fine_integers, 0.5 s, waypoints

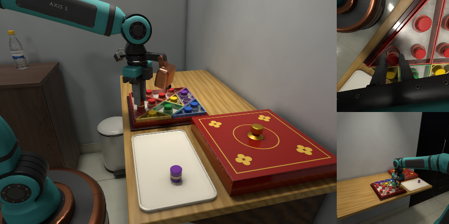R 467 88 70, 0 0 -100, 48 88 0, 26. Camera 499 -579 366, 8 88 -46, 100 -10 0
46668,8812,7000,-7694,-30449,-27,2599

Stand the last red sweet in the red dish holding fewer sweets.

46642,8839,4817,-7693,-30427,43,2310
